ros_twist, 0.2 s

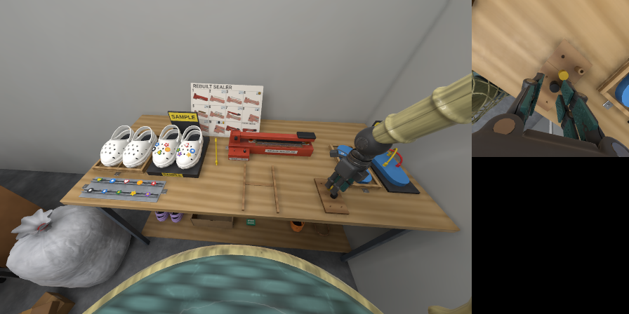R 520 -368 83, 0 1 -100, 38 -93 -1, 34. Base. Camera 131 5 609, 70 5 -71, 7 -100 0

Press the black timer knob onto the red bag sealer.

twist: {linear: {x: -0.028, y: -0.045, z: -0.038}, angular: {x: 0.00, y: 0.03, z: -0.10}}
gripper: {position: 0.034}
cmd_vel: {linear: {x: 0.000, y: 0.000}, angular: {z: 0.00}}
